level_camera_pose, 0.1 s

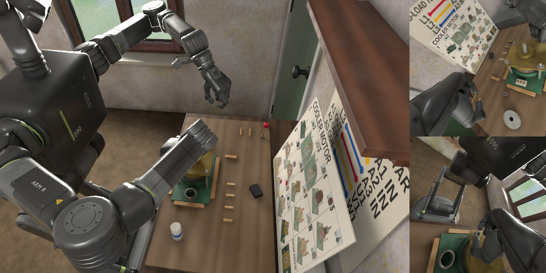R -107 639 512, 7 99 10, -81 0 59, 9, tips 18 30 106, 17 65 108, 6 44 74, -10 41 66, -21 39 60. L 21 580 741, 0 100 0, -73 0 69, 9, tips 17 -30 106, 18 -64 108, 6 -43 74, -10 -40 66, -22 -39 60. Base. Camera 744, -2 70 71, 100 3 0
R473660378507599510419500559009t500500500i500500500m500500500r500500500l500500500 L505645435500600500427500569009t500500500i500500500m500500500r500500500l500500500 B500500500

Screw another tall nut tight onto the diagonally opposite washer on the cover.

R473660378507599510419500559003t500504501i501495500l501500500 Li500499501m500500499l501500500
